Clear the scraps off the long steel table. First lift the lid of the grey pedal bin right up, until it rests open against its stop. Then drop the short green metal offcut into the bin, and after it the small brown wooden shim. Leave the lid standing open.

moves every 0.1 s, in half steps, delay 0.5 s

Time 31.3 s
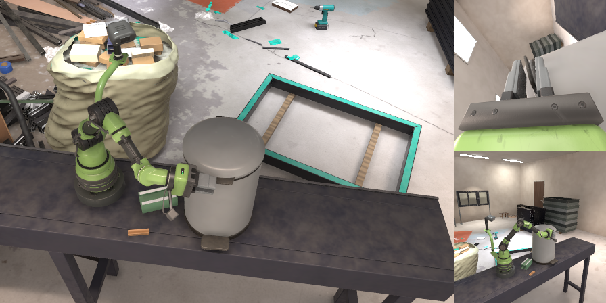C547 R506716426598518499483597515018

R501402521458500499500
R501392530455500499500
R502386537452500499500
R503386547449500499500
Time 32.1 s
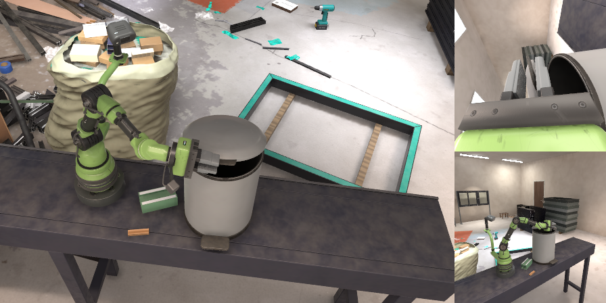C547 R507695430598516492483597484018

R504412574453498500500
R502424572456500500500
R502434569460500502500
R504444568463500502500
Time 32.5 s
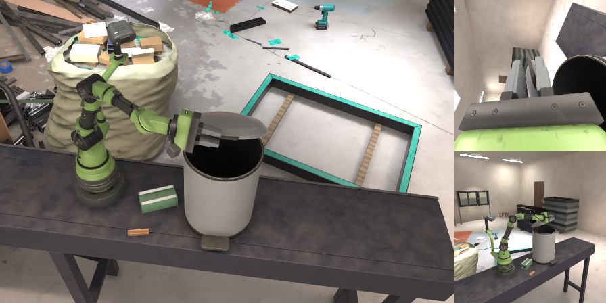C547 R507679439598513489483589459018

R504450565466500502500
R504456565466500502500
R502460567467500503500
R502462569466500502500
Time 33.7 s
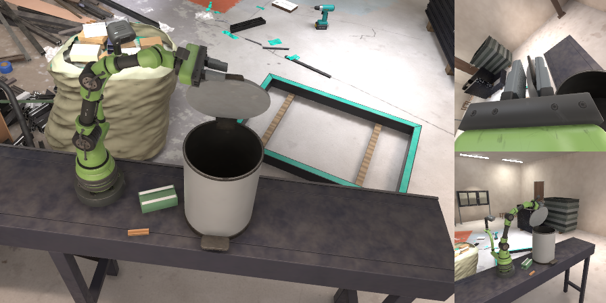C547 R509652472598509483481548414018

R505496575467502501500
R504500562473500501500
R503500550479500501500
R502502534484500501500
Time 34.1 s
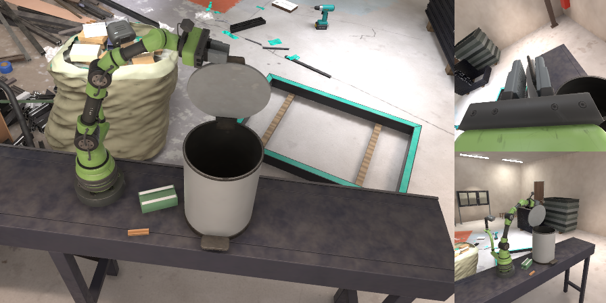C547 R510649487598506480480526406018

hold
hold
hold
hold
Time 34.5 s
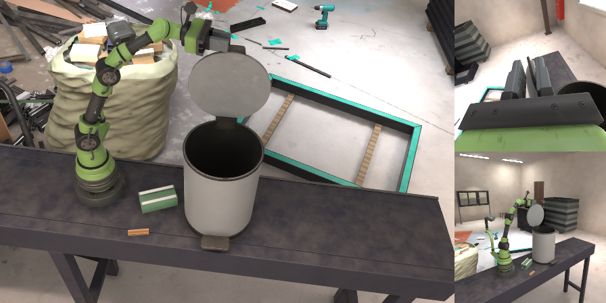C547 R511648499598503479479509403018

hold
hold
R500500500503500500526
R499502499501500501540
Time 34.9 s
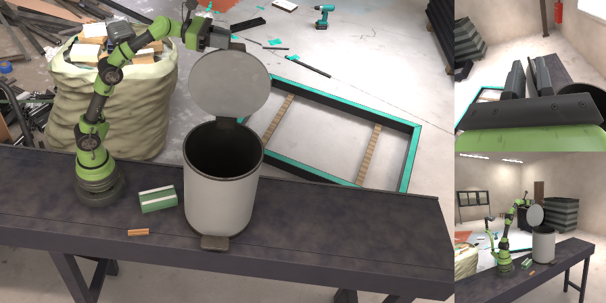C547 R511648501598502478478504402019

R490510498503498506540
R479518501503498511500
R463530505501496518500
R449544507501494527510
R435562507499492534500
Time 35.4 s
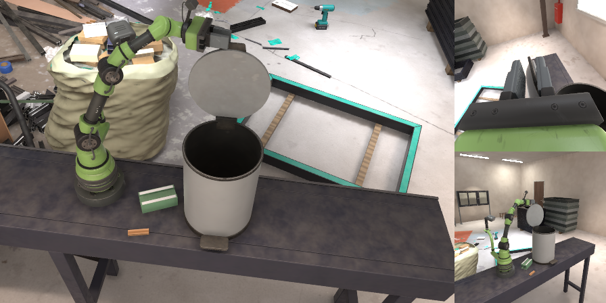C547 R511648502598502478478504402031

R424578504497490541524
R418594498496486545500
R415608492494484549500
R420620485493484551500
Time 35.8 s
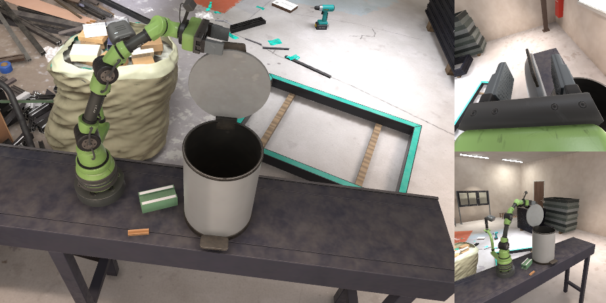C547 R507651502598508480479503402069

R424630478492482552500
R430640473490484551500
R434644469492486549500
R439648464490490548500
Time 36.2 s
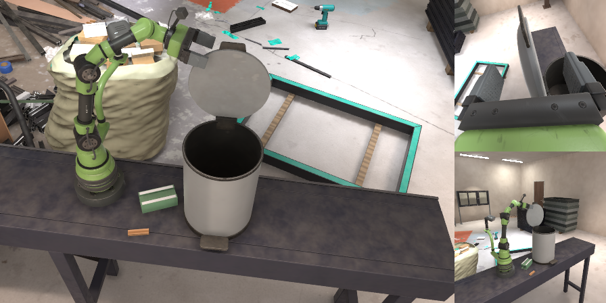C547 R496662502595528485485498401094

R442650464490492548500
R444650462490494548500
R446650460489496549500
R447648459489496549500
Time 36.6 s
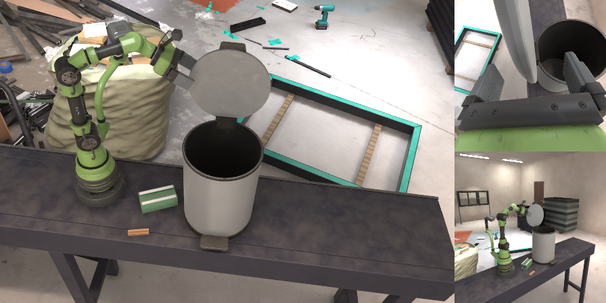C547 R484682499585551492496491401094

R449648460489496549500
R450648459489496549500
R452648458490494548500
R455648455490494548500
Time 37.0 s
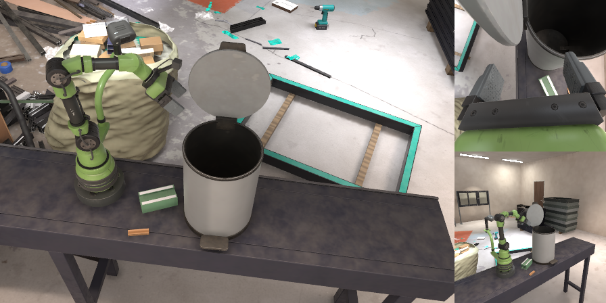C547 R476705494571570492503486401094

R456646454492494549500
R456644454493494551500
R455642455494494552500
R456638456497492552500
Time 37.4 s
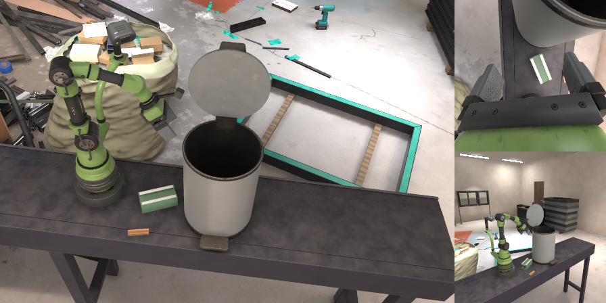C547 R468728487551585489509481402094

R457634461497492552500
R460630464500492550500
R465626469502492548500
R472616474503494541500
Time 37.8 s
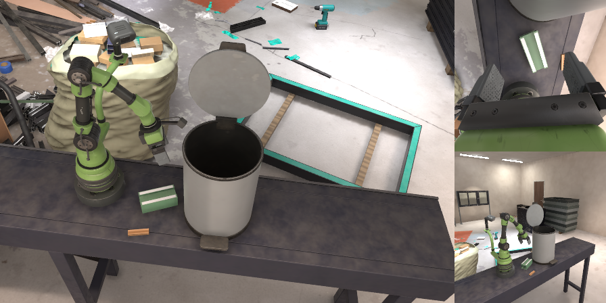C547 R462750480528595486518481404094

R481600480503494533500
R488568487504496521500
R494538494
hold
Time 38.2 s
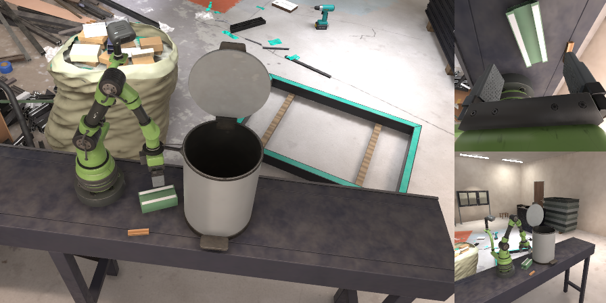C547 R455771474502599486527486405094

hold
hold
hold
R499512496501500504500
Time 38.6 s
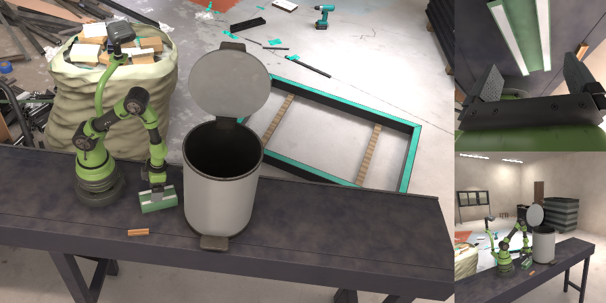C547 R452786471485598487531493405094

R496526493504498510500
R495542491505498514500
R493552493507496516500
R494556494505498511500
R497556494
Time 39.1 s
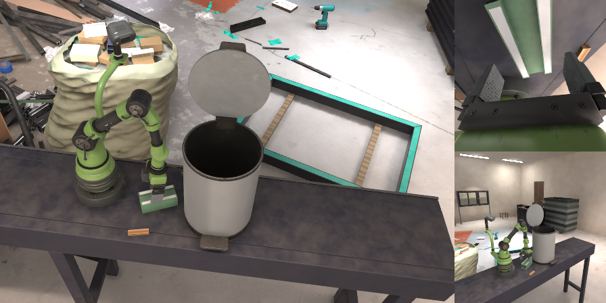C547 R452787471484598488532493405094

R500548497
R501538499
R501524499
hold
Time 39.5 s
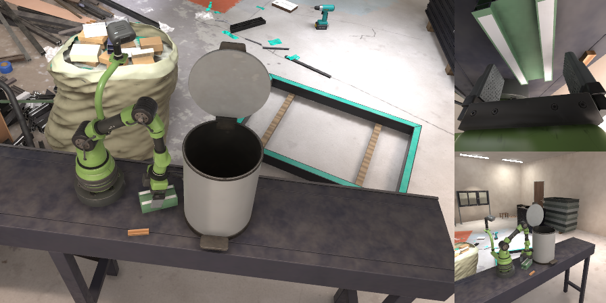C547 R451793470477597490533498406094

hold
R500502500500500500460
R500500500500500500460
R500500500500500500460
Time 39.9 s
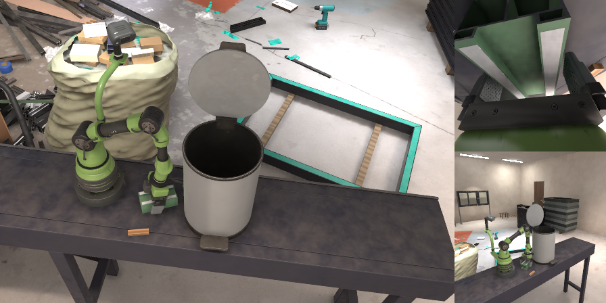C547 R451800469475597491533500406094

R500500500500500500460
R500498500500500500490
R500490500500500500490
R499480501500500500490
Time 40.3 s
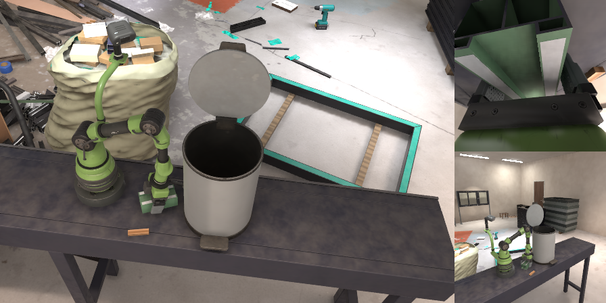C547 R451801469476597491533500406071

R497464500
R497452500
R497440500
R496438501
R496452501
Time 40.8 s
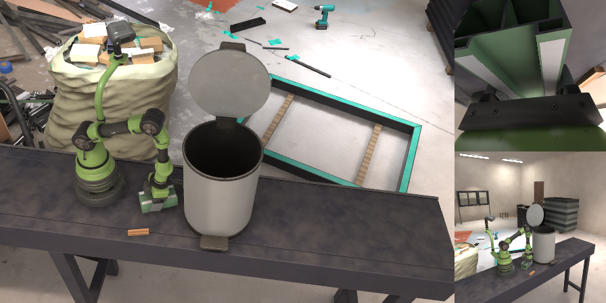C547 R451801469476597491533500406060

hold
hold
R500496500
hold
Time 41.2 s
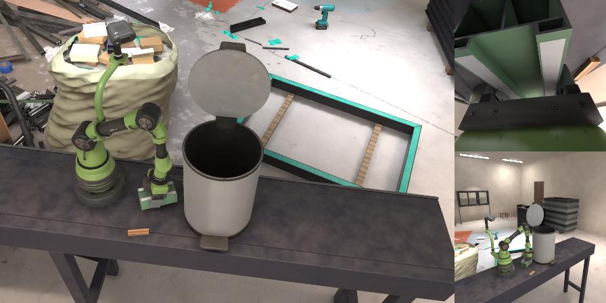C547 R451795469476597491533500406060

hold
R499476501502500496500
R498450504502502493500
R494418508502504487500
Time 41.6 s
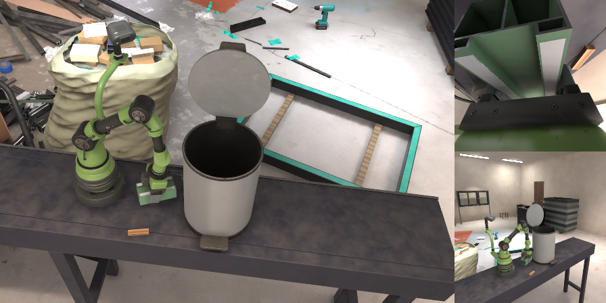C547 R450789469476597491533500406060

R491394511502506484500
R488374517502508479500
R488360519502508476500
R491350520502508473500
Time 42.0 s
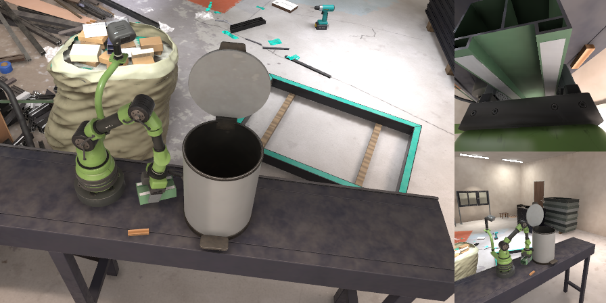C547 R450788469476597491533500406060

R494346520502508470500
R500342517502510468500
R505342517502510465500
R514340515502510462500
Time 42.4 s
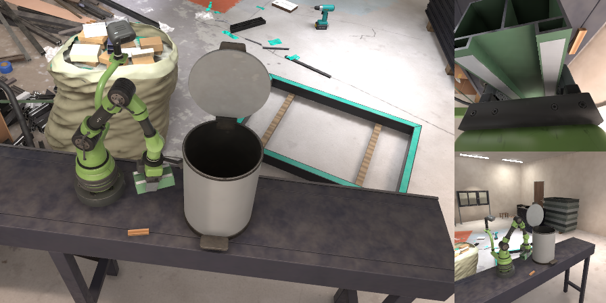C547 R449771471485599493530498405060

R524342511504510460500
R545346504505510462500
R565354496507510463500
R591368488507510466500
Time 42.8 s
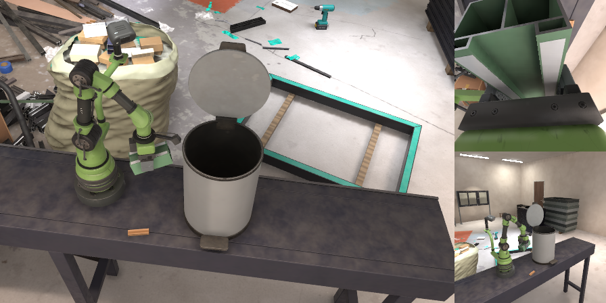C547 R449748474500600494525494403060

R610382479508510468500
R625398472508512471500
R637414467509512472500
R647434466509510472500
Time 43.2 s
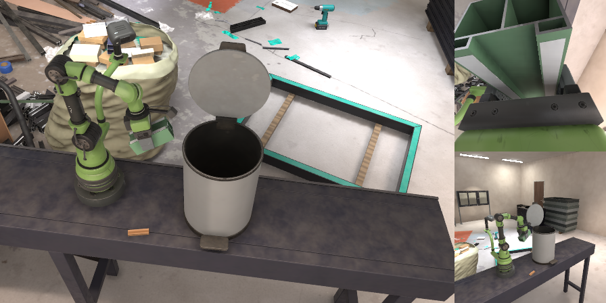C547 R453724476520598496518492402060

R652458463509510472500
R651494462508508476500
R644528463508508482500
R625556469
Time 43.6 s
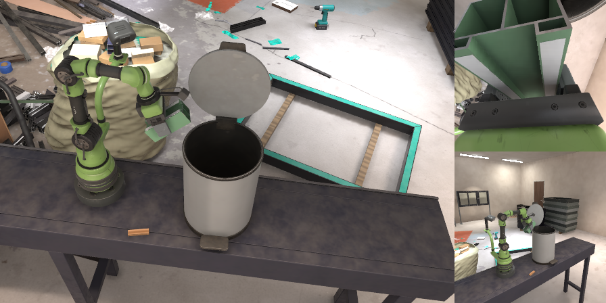C547 R469706473535594498512494401060

R604570476
R577572482
R557564487501502499500
R536544491
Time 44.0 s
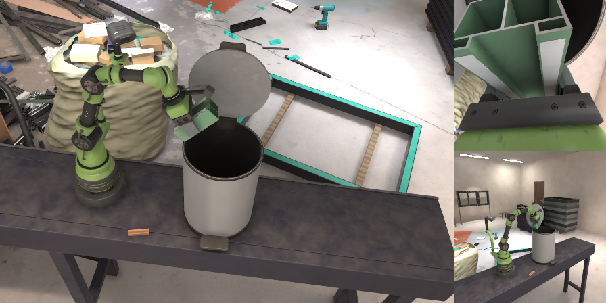C547 R491700467547588501507497400060

hold
R509510497
hold
hold
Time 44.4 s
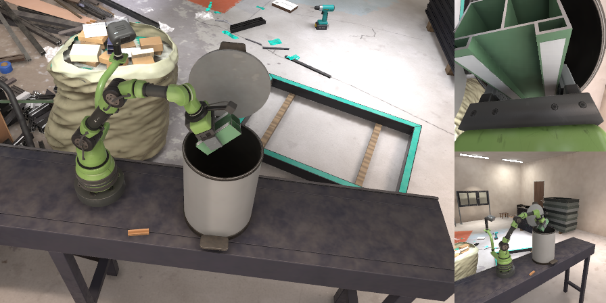C547 R506710464549587501505499400060

hold
R500500500500500500530
hold
hold
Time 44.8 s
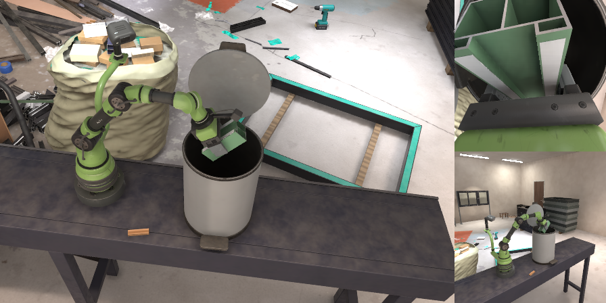C547 R510714463550587502504499400060

hold
hold
hold
hold
R481490488497500503500
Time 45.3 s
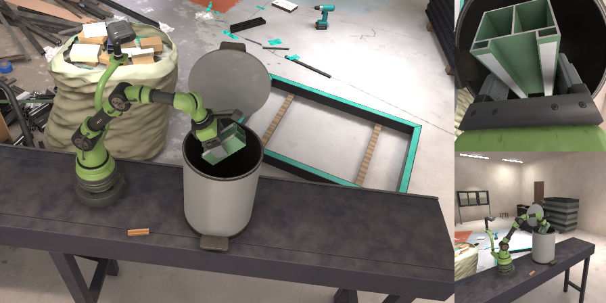C547 R510714463550587502504499400083

R458478476494500506500
R430464461493500510500
R409460451491500511500
R391462440490500515500
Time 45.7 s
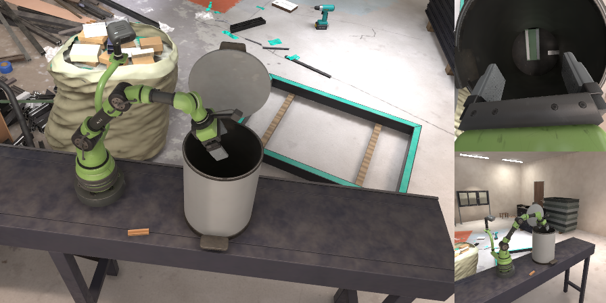C547 R510714463550587501504499400090

R377470432490502518491
R370490424491504522500
R368514421492506527489
R376548427495506532500
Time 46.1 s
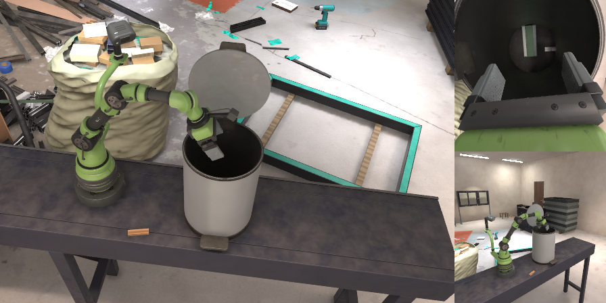C547 R505712460548588500504497400090

R386580437495508535490
R402608452495506538500
R417628468495504538491
R431640483496502537500
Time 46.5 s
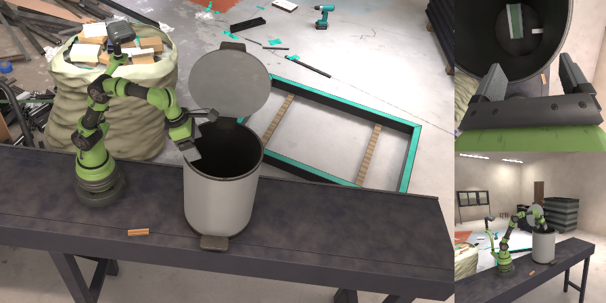C547 R488707451541591495504493400081

R439646491496500534500
R443648498499498531500
R445648500499496528500
R445646503502494526500
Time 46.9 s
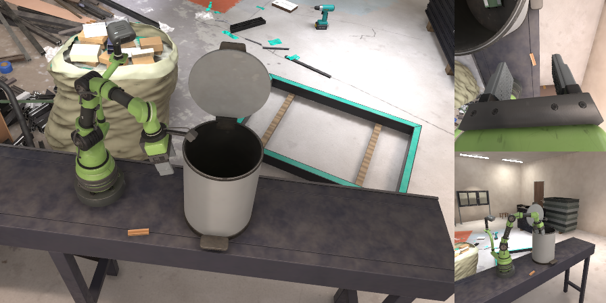C547 R470716440525596491502490400062

R443644504504492524500
R445644506506492521500
R446644504506492521500
R453640503507492519500
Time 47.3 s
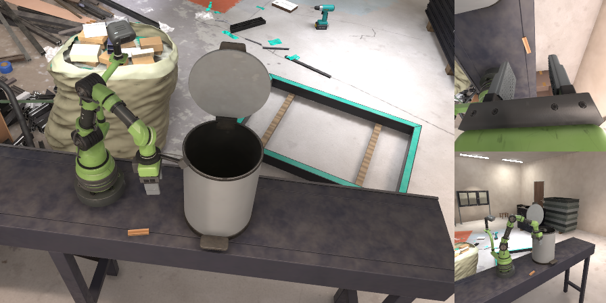C547 R460738438507599489503489401053

R460634502507492516500
R469620499505494511500
R477604499505496509500
R487570498
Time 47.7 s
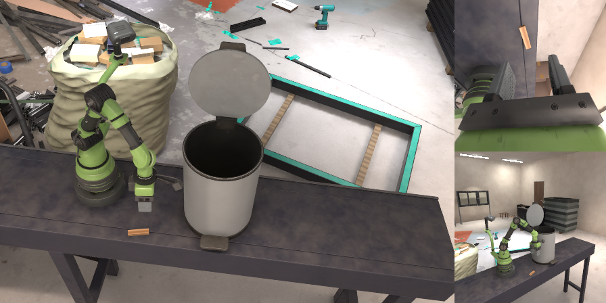C547 R452761438494599491508491401053

R494540500
hold
R500504500
hold
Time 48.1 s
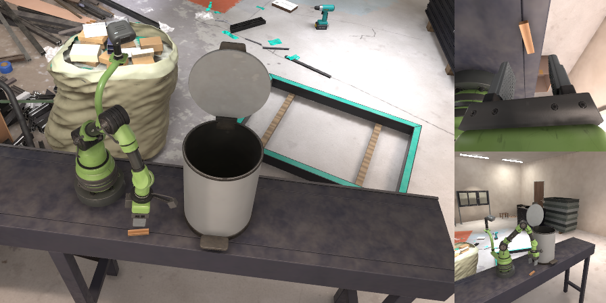C547 R445782438485599494513495401053

hold
R493518501503498503500
R489536503504498504500
R489552500
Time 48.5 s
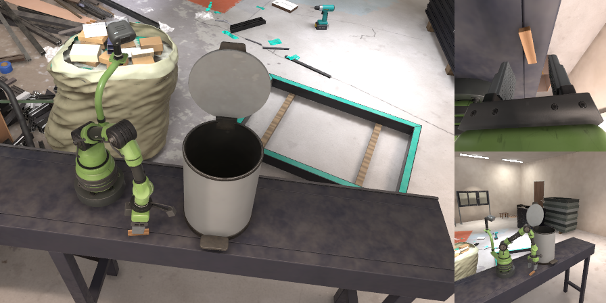C547 R443791438483598495513497401053

R493558498504500502500
R499552496
R500542497
R501526499
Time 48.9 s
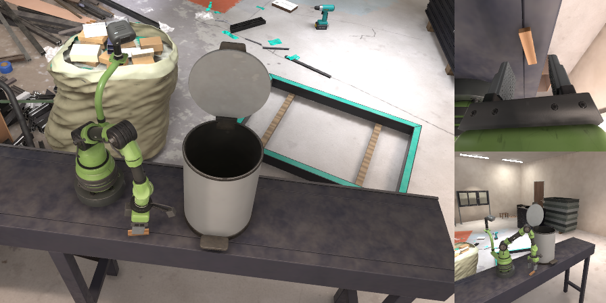C547 R443792438482598495514498401053

hold
hold
R500502500500500500460
R500500500500500500460
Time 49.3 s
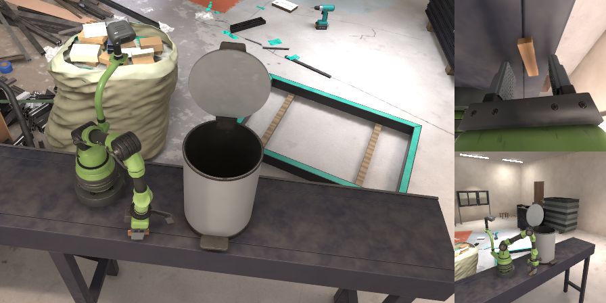C547 R442800438481598497514500401053

R500500500500500500460
R500500500500500500470
hold
hold
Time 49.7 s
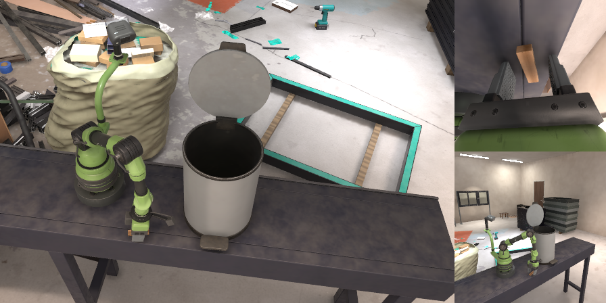C547 R442802438481598497514500401053

R500498500
R500490500
R503480500
R506466500
R508454500
R508442500
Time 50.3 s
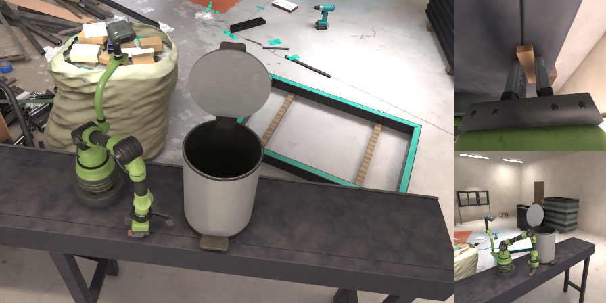C547 R442803438481598497514500401017

R508438500
R507452499
hold
hold
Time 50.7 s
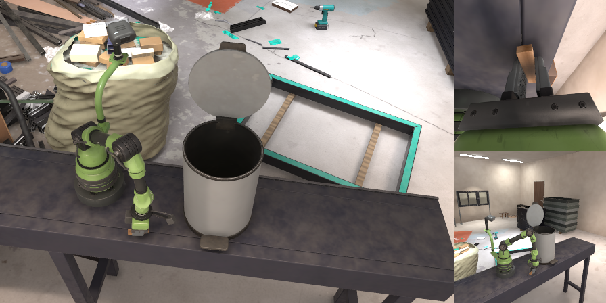C547 R442799438481598497514500401017

hold
hold
hold
R510480499497502497500
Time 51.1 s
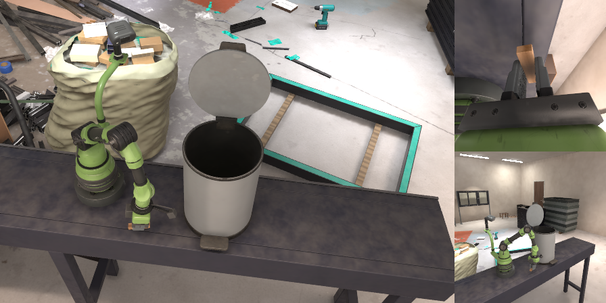C547 R444791438481598497514500401017

R523458495496502496500
R537430495492504491500
R547410494492504488500
R555390494492506483500
R561376492492506480500
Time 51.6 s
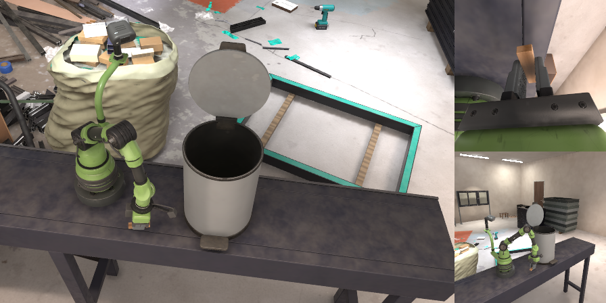C547 R444790438481598498514500401017

R563366490492508477500
R563360490492508477500
R560356493492508477500
R558354494494508476500
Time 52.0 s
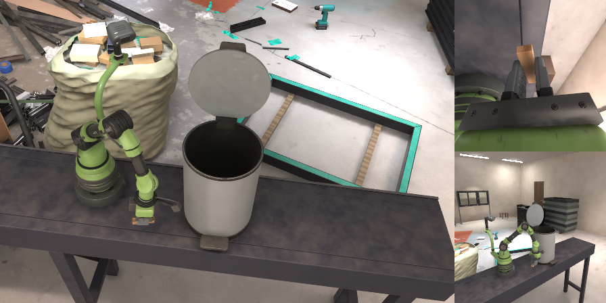C547 R449780437486599494512496401017

R554352496492508474500
R548352496494506473500
R543350493494506470500
R538348494495504469500
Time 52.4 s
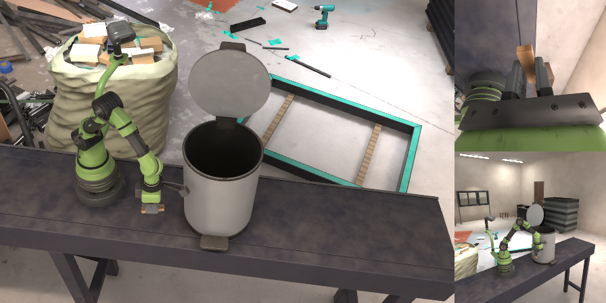C547 R459760436497599490508490401017

R538350502497504467500
R543354517499502467500
R560372543504498469500
R577396564508494468500
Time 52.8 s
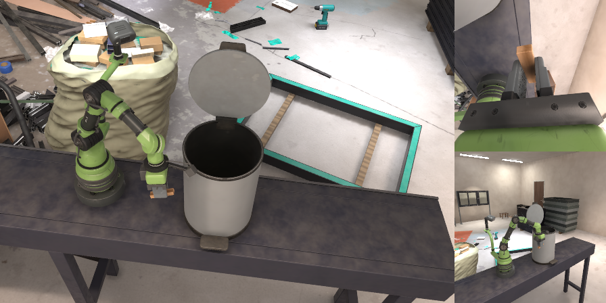C547 R467737435509599486502486401017

R600432582511492471500
R614466588513492473500
R622502588516494476500
R619528582515494478500
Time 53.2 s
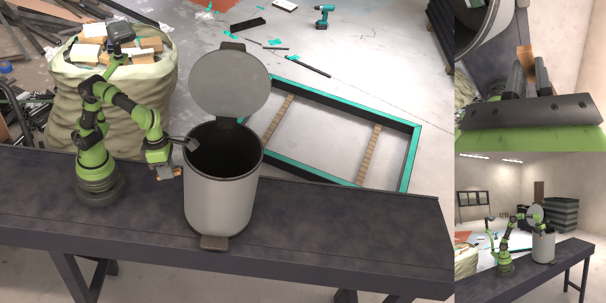C547 R473715436525596484498485401017

R608546574513496482500
R594550565510498485500
R576546554510498488500
R561538544
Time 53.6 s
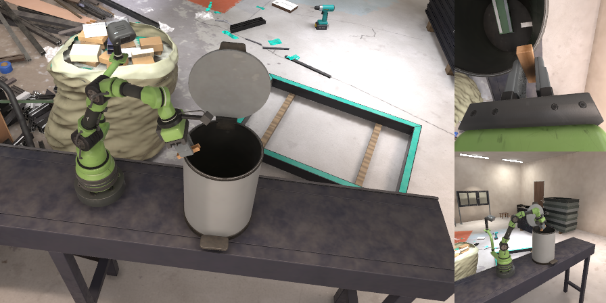C547 R488704447539591490499490401017

R539526529507500493500
R524514516
R510506507
hold
